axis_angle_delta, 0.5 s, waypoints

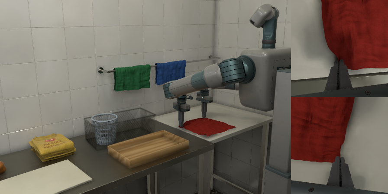R 742 -233 24, 0 0 -100, 99 12 0, 2. L 699 33 14, 2 0 -100, -99 -11 -2, 2. Base. Camera -841 1286 710, 83 -51 -24, -53 -85 -2

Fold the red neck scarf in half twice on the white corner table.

right position: -3.0 -0.3 4.5; rotation: 0.09 -1.00 -0.02 3.7; gripper: 0.0
left position: -2.9 -0.2 4.5; rotation: 0.14 -0.99 0.01 3.6; gripper: 0.6
base: 0.0 0.0 0.0
